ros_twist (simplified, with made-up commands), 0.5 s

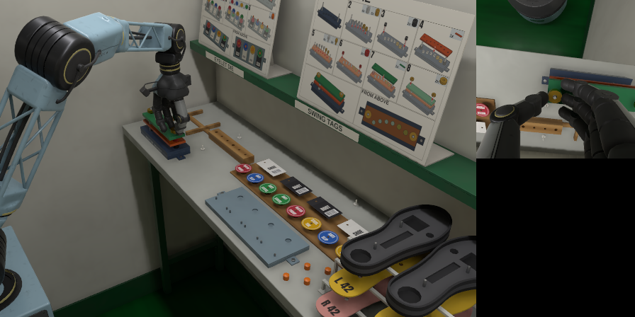R 696 213 103, 0 0 -100, -1 100 0, 22, tips 0 -25 175, 30 18 177, 0 21 177, -30 17 177. Base. Camera 69 -1015 783, 50 70 -51, 81 -58 -1

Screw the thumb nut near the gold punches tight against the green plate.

twist: {linear: {x: 0.001, y: -0.002, z: -0.001}, angular: {x: 0.01, y: -0.01, z: -1.67}}
gripper: {position: 0.006}
thumb: {thumb_x: 0.000, thumb_y: 0.002, thumb_z: 0.000}
index: {index_x: 0.000, index_y: -0.003, index_z: 0.000}
middle: {middle_x: 0.000, middle_y: -0.003, middle_z: 0.001}
ring: {ring_x: 0.000, ring_y: 0.000, ring_z: 0.000}
cmd_vel: {linear: {x: 0.000, y: 0.000}, angular: {z: 0.000}}
